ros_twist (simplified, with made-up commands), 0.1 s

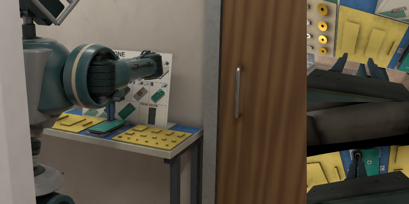R 494 53 37, 1 0 -100, 12 -99 0, 4. L 398 262 85, 0 0 -100, 1 -100 0, 60. Base. Camera -867 -924 527, 84 48 -25, 49 -87 -1

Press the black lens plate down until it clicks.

right_twist: {linear: {x: -0.010, y: 0.005, z: 0.000}, angular: {x: 0.01, y: -0.02, z: 0.30}}
right_gripper: {position: 0.007}
left_twist: {linear: {x: 0.000, y: 0.000, z: 0.000}, angular: {x: 0.00, y: 0.00, z: 0.00}}
left_gripper: {position: 0.060}
cmd_vel: {linear: {x: 0.000, y: 0.000}, angular: {z: 0.00}}
